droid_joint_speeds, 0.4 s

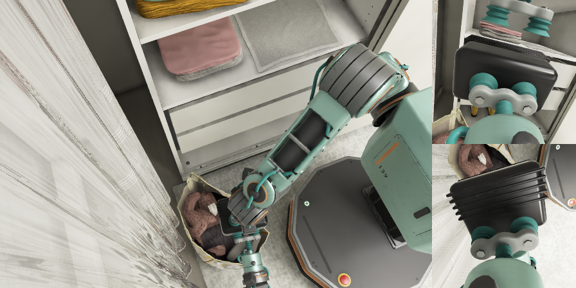R joints 147 -14 17 109 2 -38 -59, 485 -93 783, -2 -7 -100, -98 18 0, 0. L joints 48 25 114 88 29 -38 44, 487 -71 713, -19 -98 8, -98 19 -1, 0. Torso joints 450. Camera 598 89 1765, -11 -38 -92, -93 36 -3

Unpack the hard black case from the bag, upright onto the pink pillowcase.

[-0.20, 0.09, 0.11, -0.01, 0.25, 0.16, -0.09, 1.00, 0.00, 0.00, 0.00, 0.00, 0.00, 0.00, 0.00, 1.00, 0.001]
